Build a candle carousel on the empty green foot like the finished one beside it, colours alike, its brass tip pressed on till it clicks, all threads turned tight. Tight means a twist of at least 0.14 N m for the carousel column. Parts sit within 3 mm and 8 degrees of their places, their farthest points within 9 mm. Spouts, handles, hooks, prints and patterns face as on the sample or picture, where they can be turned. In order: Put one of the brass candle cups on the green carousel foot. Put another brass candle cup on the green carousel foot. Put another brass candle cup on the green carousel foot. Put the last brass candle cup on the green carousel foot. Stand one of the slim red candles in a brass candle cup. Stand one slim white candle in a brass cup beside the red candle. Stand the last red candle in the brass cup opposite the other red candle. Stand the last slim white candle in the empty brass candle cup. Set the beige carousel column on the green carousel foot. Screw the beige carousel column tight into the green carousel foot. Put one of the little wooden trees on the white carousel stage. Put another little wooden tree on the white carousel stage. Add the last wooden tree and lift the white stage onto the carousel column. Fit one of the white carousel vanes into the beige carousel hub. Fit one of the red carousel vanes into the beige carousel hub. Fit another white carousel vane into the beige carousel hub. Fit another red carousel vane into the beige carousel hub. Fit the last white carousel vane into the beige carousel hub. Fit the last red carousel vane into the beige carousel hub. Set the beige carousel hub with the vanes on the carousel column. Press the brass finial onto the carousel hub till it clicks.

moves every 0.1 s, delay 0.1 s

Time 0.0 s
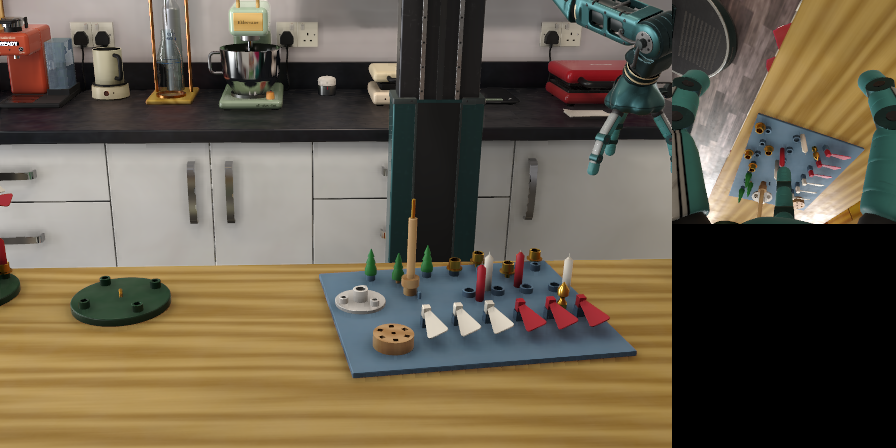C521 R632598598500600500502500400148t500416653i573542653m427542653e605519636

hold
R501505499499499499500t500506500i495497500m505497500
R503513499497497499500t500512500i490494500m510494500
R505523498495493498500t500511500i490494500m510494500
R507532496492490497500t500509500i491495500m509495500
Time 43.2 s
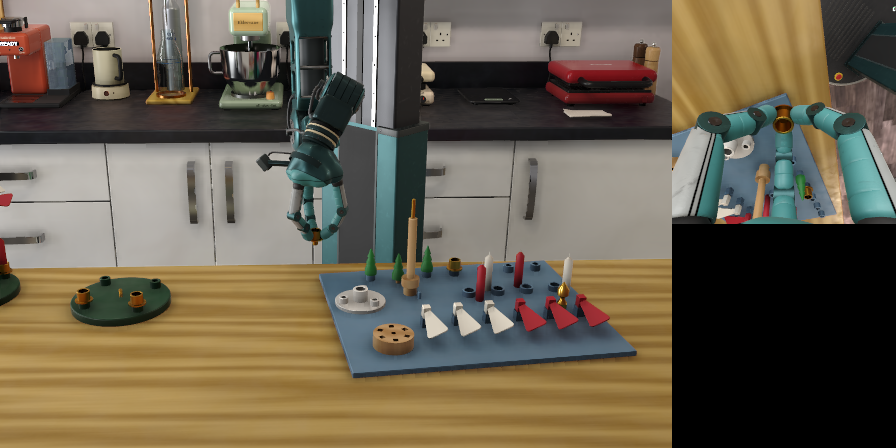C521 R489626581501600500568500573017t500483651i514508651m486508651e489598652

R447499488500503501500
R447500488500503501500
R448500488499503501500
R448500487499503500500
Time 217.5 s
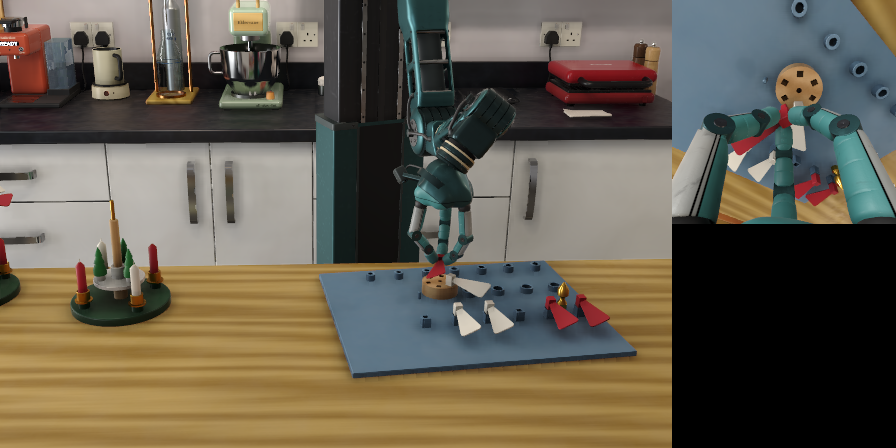C521 R545628557501600500596499529010t500486651i512507652m489506652e548591623

R500511500
R500509500
R500508500
R500508501
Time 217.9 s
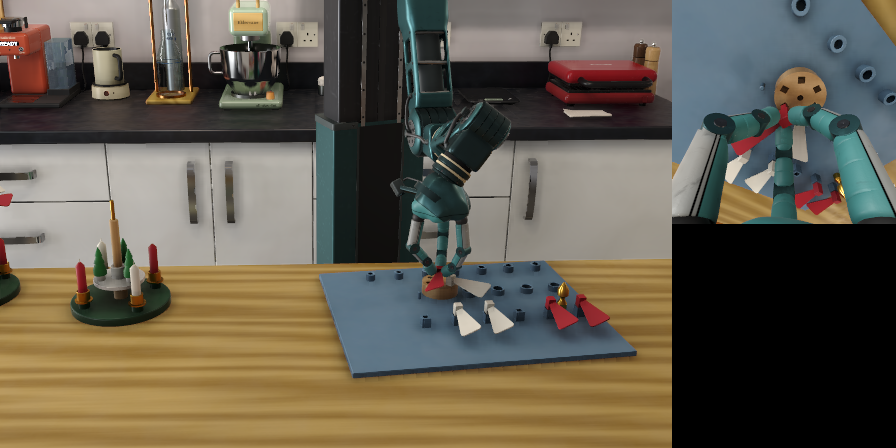C521 R545633557502600501596498529010t500486651i512507652m489506652e548592624

R500509501
R500510501t500511495i485491491m515492491
R500510501t500512494i484490490m516490490
R500511502t500514493i482489488m518489488
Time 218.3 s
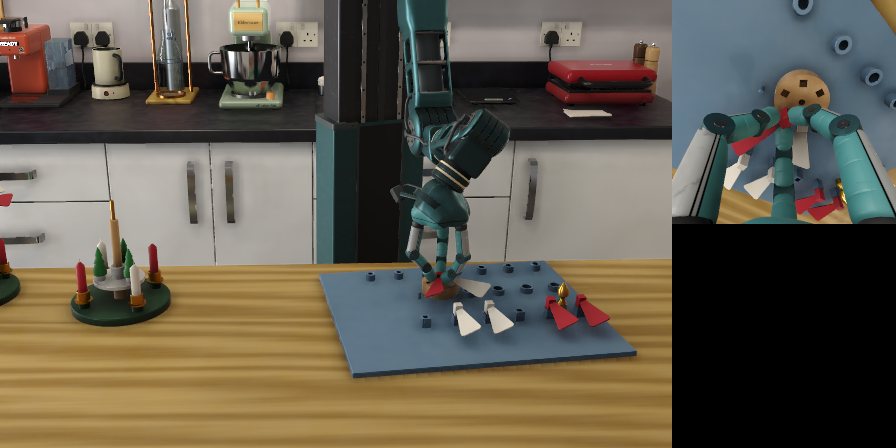C521 R544636557502600501596498529010t500487651i512507652m489506652e548592625

R500511502
Ri483489489
Ri483489490
R500504500
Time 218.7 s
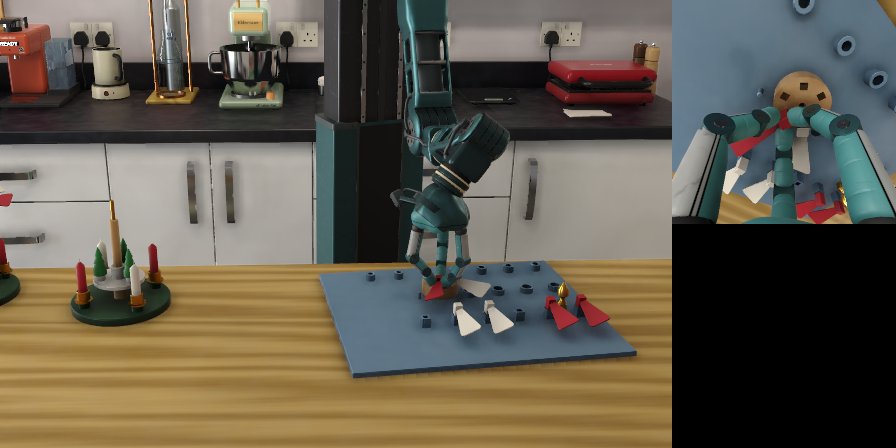C521 R545637557502600500596498529009t500487651i511506651m489506651e548592626

R500501499501499500500
R501500499501495500500
R502499499500491500500
R503499499500487500500
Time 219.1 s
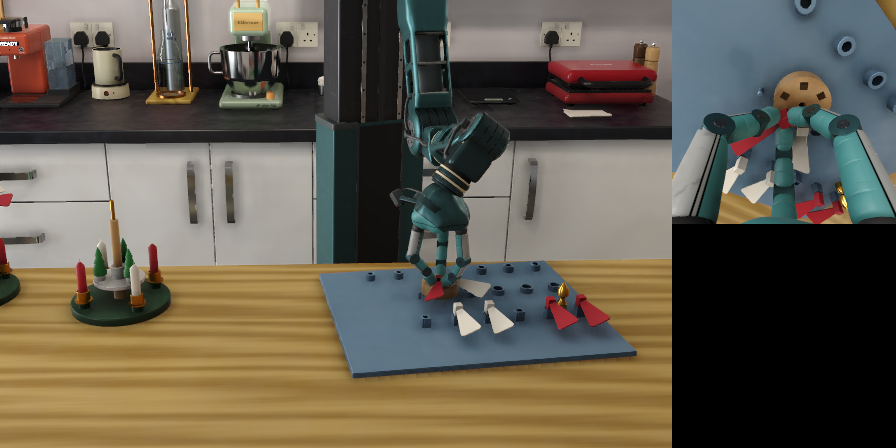C521 R545637557502600501595498531009t500486651i511506651m489506651e548593626

R503499500500484500500
R504499500500482500500
R504500500500482499500
R503500500500482499500t500515492i484489489
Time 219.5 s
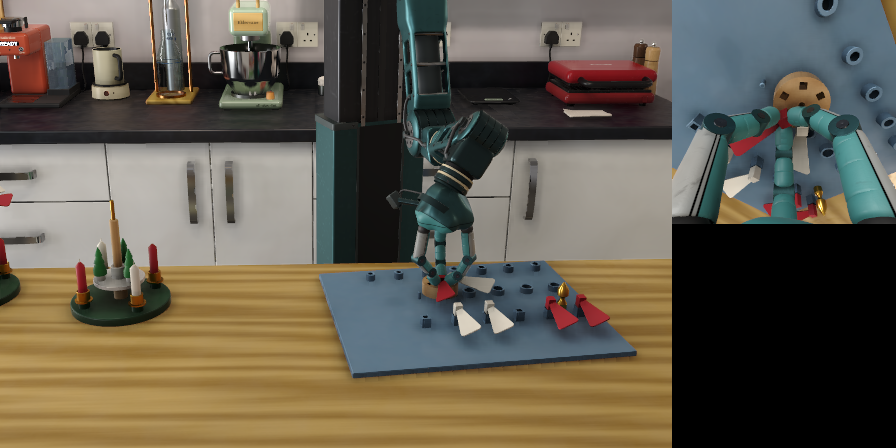C521 R546637557502600502585498552009t500486651i511506651m489506651e547593628

R503500501499482500500
R503500501499482500500i484489489m517489489
R504499501500483500500i484489489m517489489
R503500502500483500500i484489489m517489489
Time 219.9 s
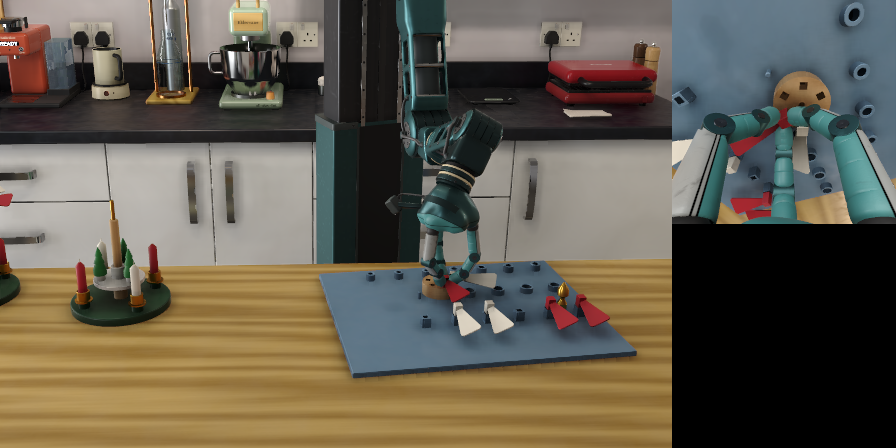C521 R547637557502600502568498573009t500486651i511506651m489506651e546595632

R503500502500482500500i484489489m518489488
R503500501500482500500i484489489m517488488
R503500501500483500500i484489489m517488488
R503500503500483500500i484489490m517488489
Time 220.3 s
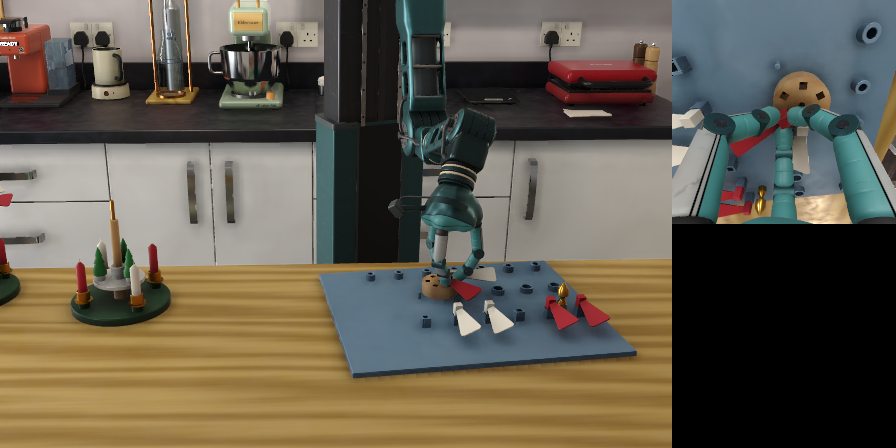C521 R549637558501600502547498588009t500486651i511506651m489506651e545596635

R503500503500483499500i484489490m517488489
R502500502500485499500i484489490m517488489
R501501501500489500500i484489489m517488488
R501501501500494500500i484489489m517488488
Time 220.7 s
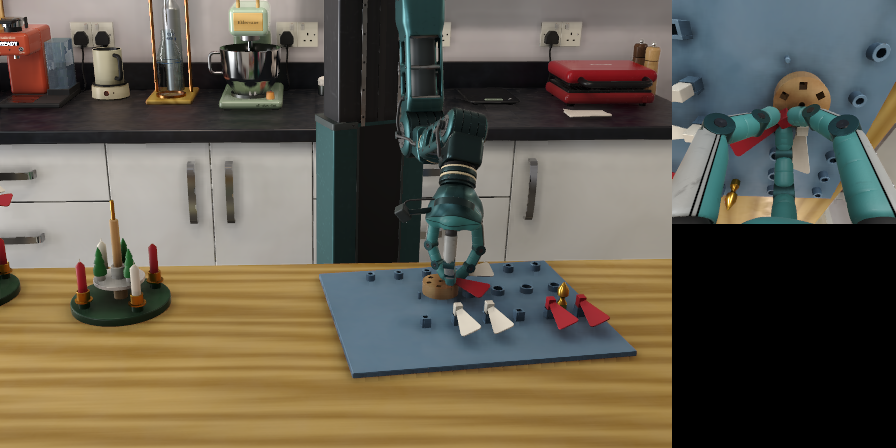C521 R550637559501600503524497597009t500486651i511506651m489506652e544596637

Ri484489489m517488488
Ri484489490m517488489
Ri484489490m517488489
Ri484489490m517488489
Ri484489490m517488489
Ri484489490m517488489
R500501500i484489490m517488489
Ri484489490m517487489
Ri484489490m517487489
Ri484489490m517487489
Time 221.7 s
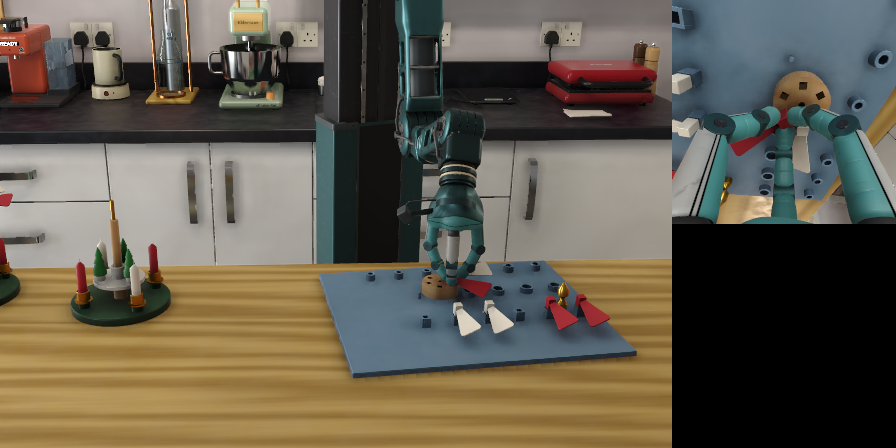C521 R550637559501600503519497598011t500486652i511507652m488507652e544596638

Ri484489490m517487488
Rt500508496i492494495m509493495
R500500500t500499500i499500500m501500500
Ri501500500m499500500
Rt500499500i501501500m499501500
R500500500t500498500i502501500m498501500
Rt500498500i502501500
R500499500t500498500m498501500
R500498500i502501500m498501500
R500494500t500499500i502501500m498501500
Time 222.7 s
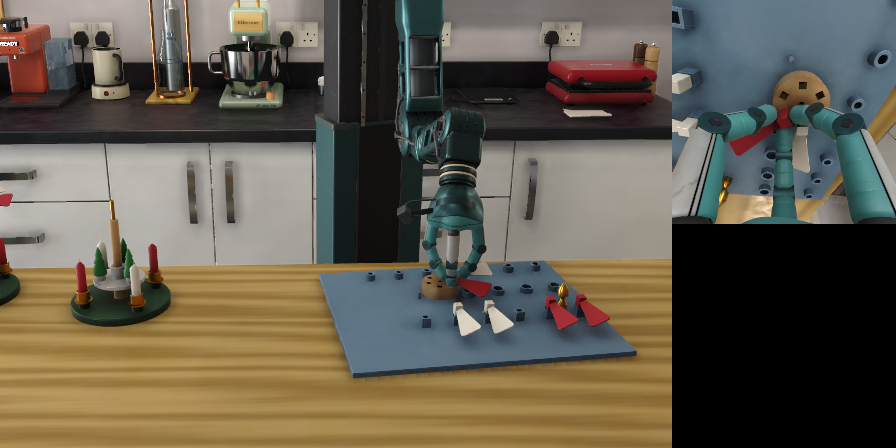C521 R550637559501600503519497598017t500482652i514508652m486508652e544596638

R500490500500501500500t500499500i502501500m498501500
R500488496500505500500
R500488490500510500500t500499501
R500489484499513500500i501501501
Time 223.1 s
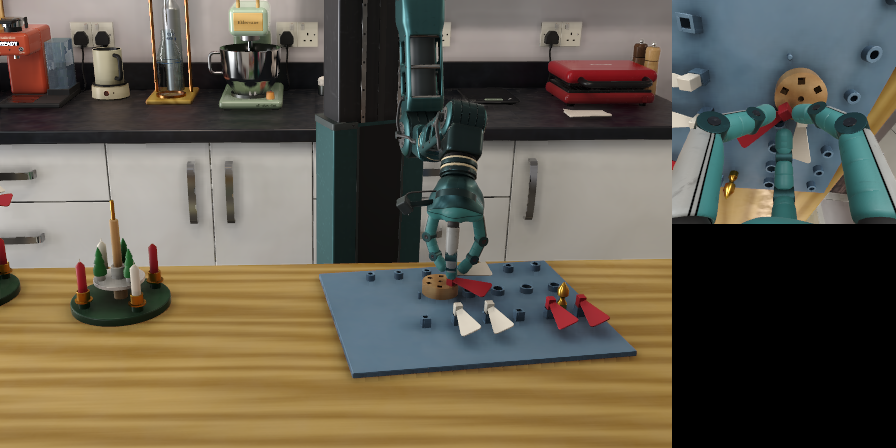C521 R550632558501600503524497597021t500481652i516509652m484509652e544596636

R499491480499515500500
R499493477500517501500
R500494476500517501500
R500495476499517500500
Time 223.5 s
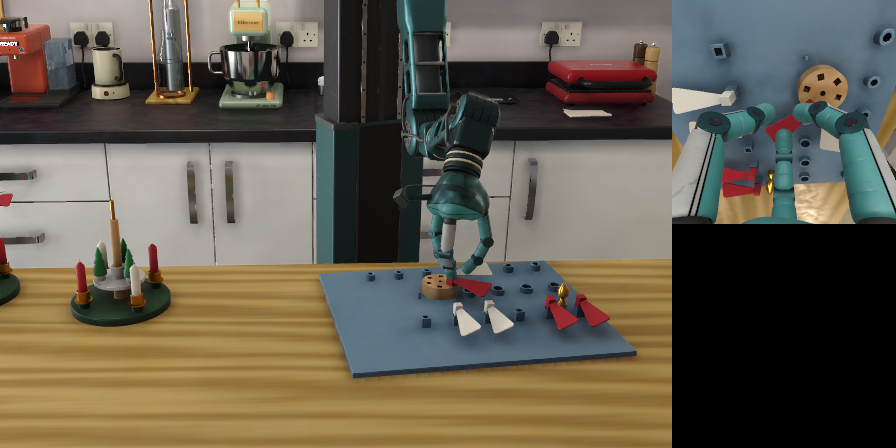C521 R550629549501600502546498589022t500481653i517510653m483510652e546593627

R499496476499517500500
R499497477499516501500
R499499478499515501500
R500501481500514500500
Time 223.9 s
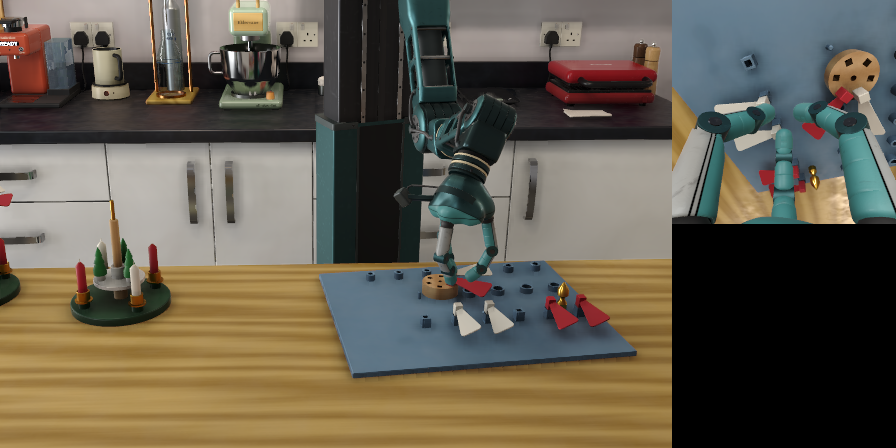C521 R549627539500600500566499575022t500481653i517510653m483510652e549588616

R500502485500511500500
R500502489499508501500
R500503494499506501500
R500503497
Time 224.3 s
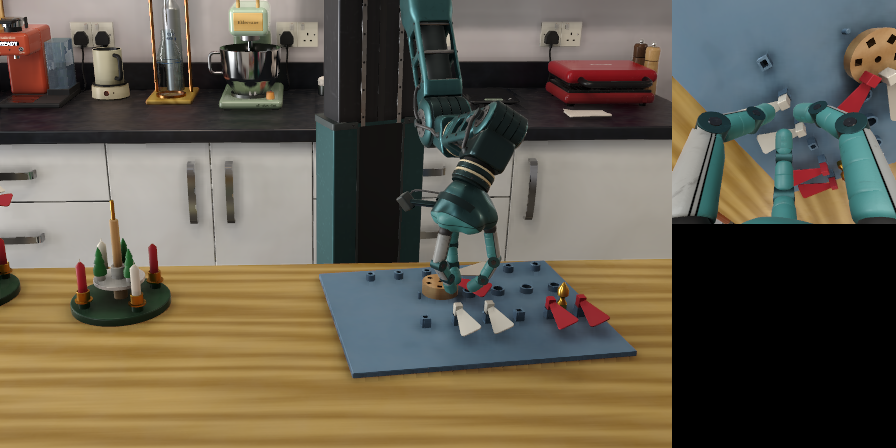C521 R549628533500600500577500564022t500481653i517510653m483510652e551583608

R500502499500501500500
hold
hold
R500502500502500500500
R500506500504501501500
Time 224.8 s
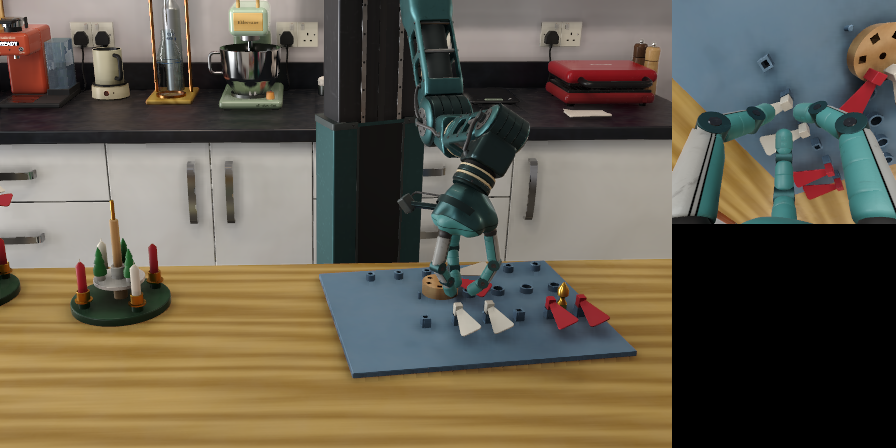C521 R549629532500600500578500562022t500481653i517510653m483510652e551582607

R500512499505501502500
R501516500504501502500
R501516500502501501500
R500513500501500500500
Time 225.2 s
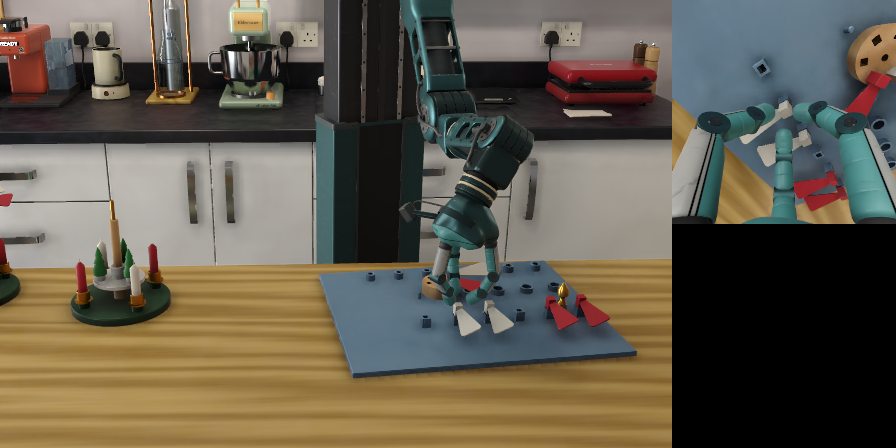C521 R549634532498600506579498561022t500481653i517510653m483510652e552580604

R500507500
hold
hold
R500501500t500503500i497498500m502499500
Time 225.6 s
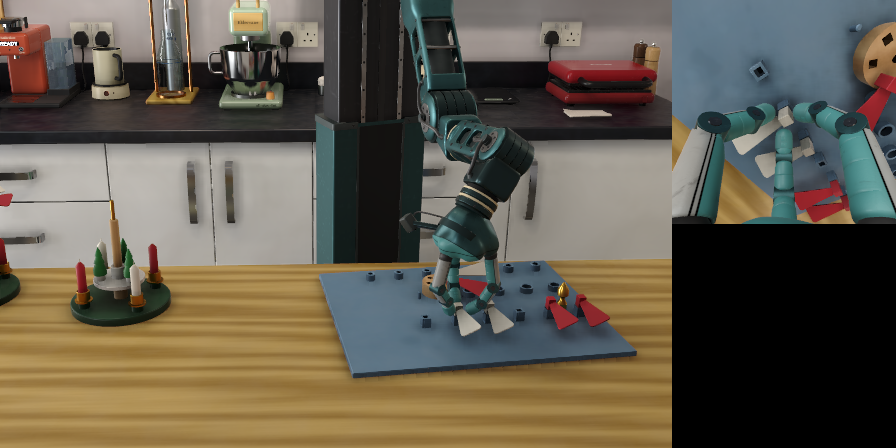C521 R549637532498600507579497561022t500481653i517510653m483510652e552580604

Rt500506500i495497500m504498500
Ri495497500
Rt500506500i494497500m504497500
Rt500501500i499499499m504497500
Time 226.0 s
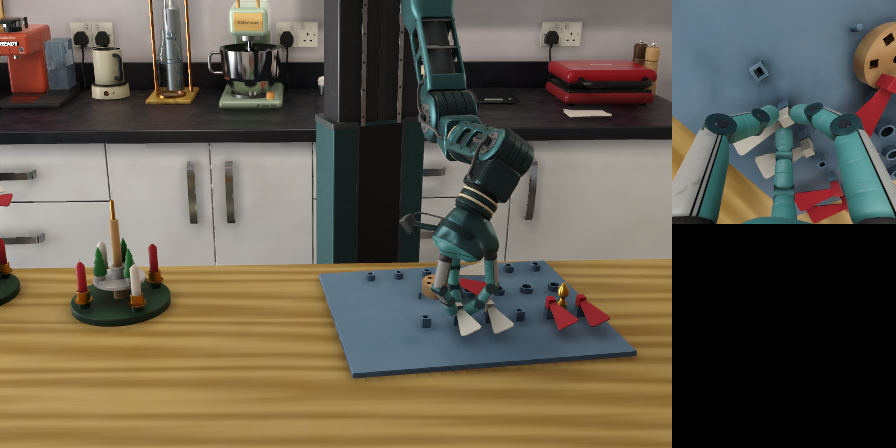C521 R549637532498600507579497561014t500486653i514508653m486508653e552580604

Rt500505497i492496496m506497497
Rt500509494i487493492m511494493
R500499500t500511494i485491491m512493492
R500491500t500511494i485491491m512493492
R499484502500501500500
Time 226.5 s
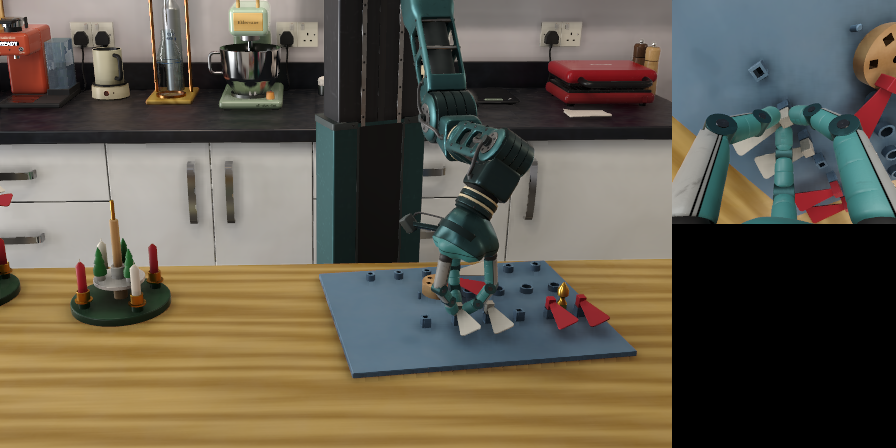C521 R549637532498600507579497561010t500487652i512507653m488507652e552580604

R497478512499506500500
R495477525498511499500t500511495
R494481536497514499500t500512494i485491490m513492492
R492488542497515500500t500513493i483489489m515491491
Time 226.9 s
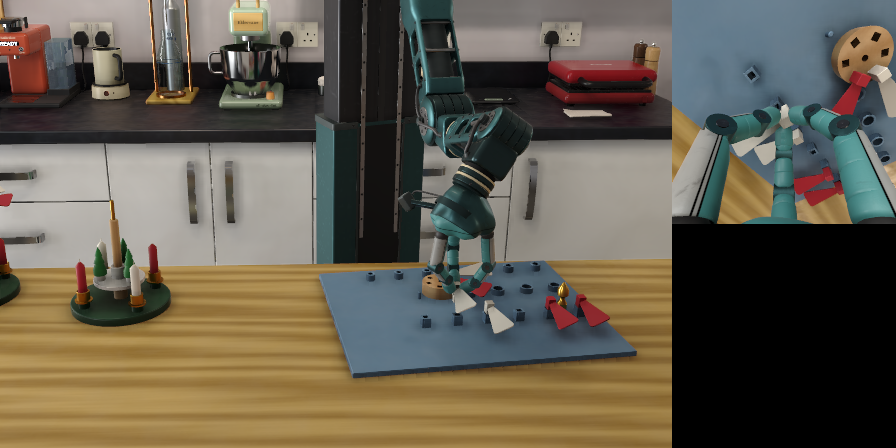C521 R548629537499600505584498555010t500487652i512507652m489507651e551583608

R493494540497513500500t500515492i481488487m517490489
R494498532498511500500t500516492i480488487
R496502521499508500500
R497505512500505500500
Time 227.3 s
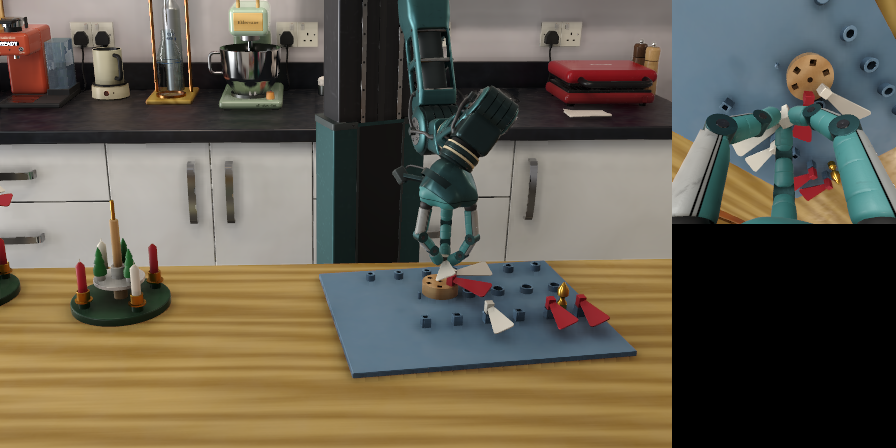C521 R545625554500600500593500537010t500487652i512507652m489507651e549590621

R499504506501503500500t500513493i483490490m515491491
Rt500511495i486491492m512493493
Ri486491492
Ri486491492
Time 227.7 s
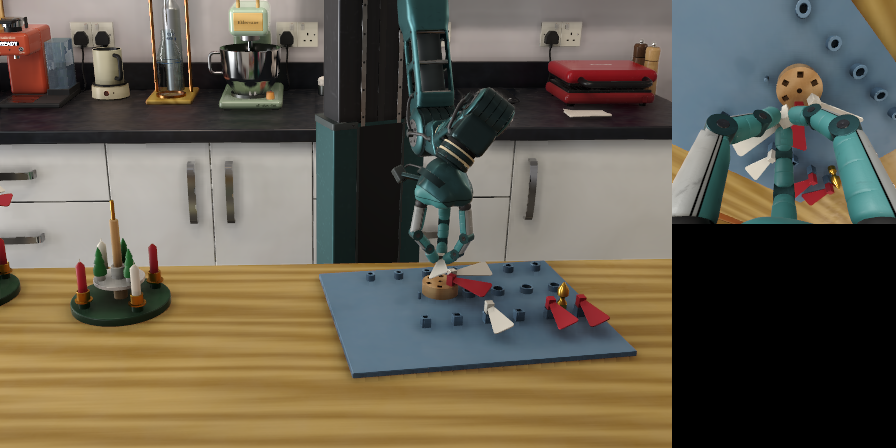C521 R545627557500600500595500532010t500487652i512507652m488507651e549591623

R500501500
R500508500
R500514500501500501500
R500514500
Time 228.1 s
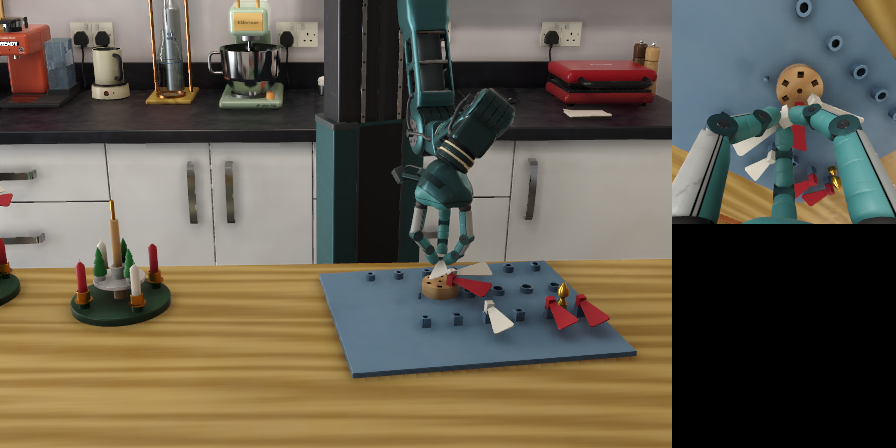C521 R545628557500600500595500533010t500487652i512507652m488507651e549592624

R500511500
R500510500
R500509501
R500508501
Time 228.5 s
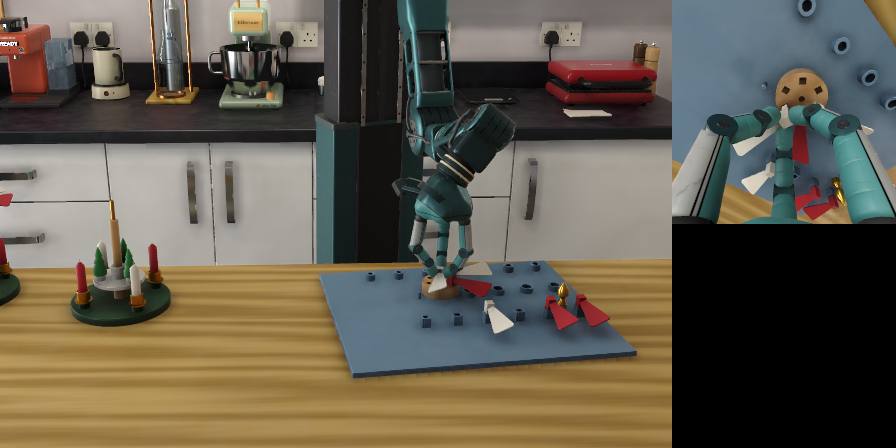C521 R545633557499600501595501532010t500487652i512507652m488507651e548592624

R500508501t500512494i485490491m513492493
R500510501t500514492i483489489m515491491
R500511501t500515492i482488488m516490490
R500512502t500516491i481488487m517489489
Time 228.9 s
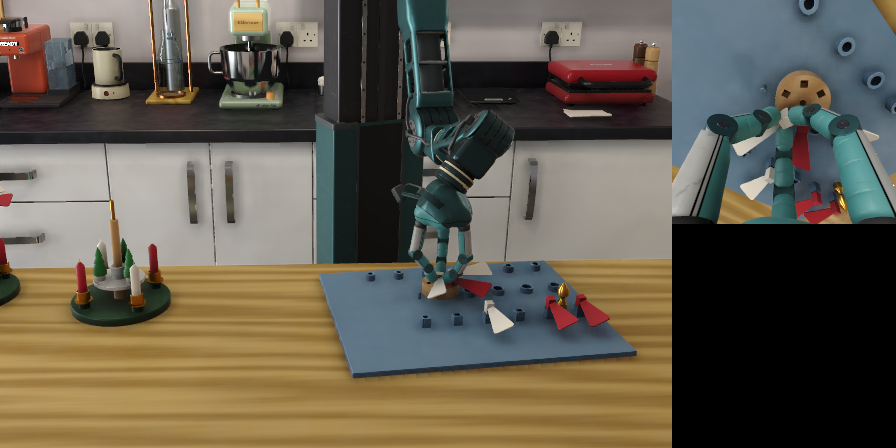C521 R545636557499600501595501532010t500487652i512507652m488507651e548592625

R500511502i481488488
Ri482488488m517489489
hold
R500505500
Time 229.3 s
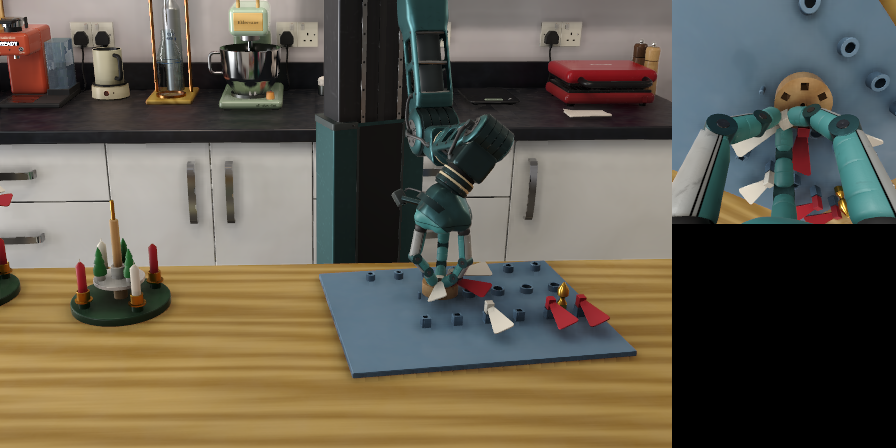C521 R545637557499600500595501532009t500488652i511506652m488507651e548592626

R500502500
R500500499501496500500
R501499500501492500500
R503500500500487500500
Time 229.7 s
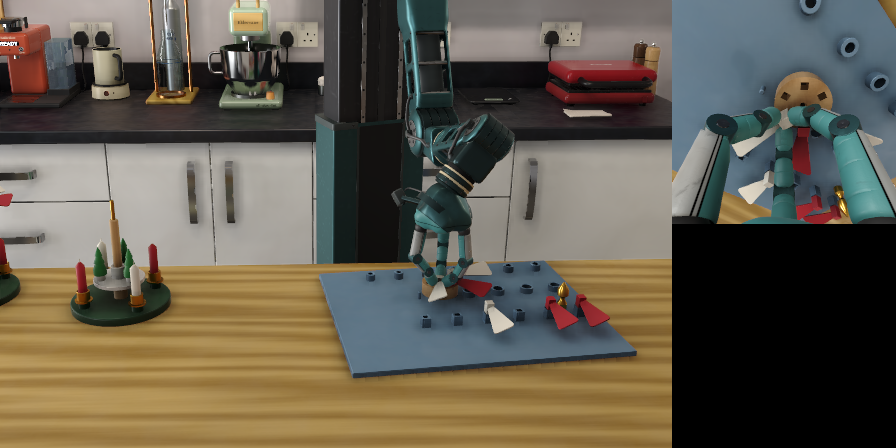C521 R545637557499600501594501535009t500488652i511507652m489507651e548592626

R504500500500484500500t500513494i483490490m515491491
R504500500500483500500t500511495i486492492m512493493
R504500500500483500500
R504500500500483500500
